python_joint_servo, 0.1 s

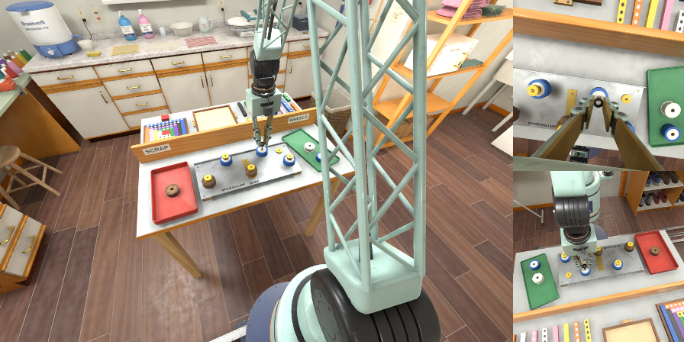R joints 6 34 115 0 31 -6, 704 -75 101, -1 0 -100, 0 -100 0, 23. Torso joints 143. Camera 53 184 707, 61 -22 -76, -33 -94 0
arm.servo_j([0.111, 0.599, 2.007, 0.000, 0.548, -0.113])
arm.gripper.move(0.023)
torso.move(0.143)

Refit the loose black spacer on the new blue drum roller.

arm.servo_j([0.112, 0.599, 2.013, 0.003, 0.529, -0.117])
arm.gripper.move(0.012)
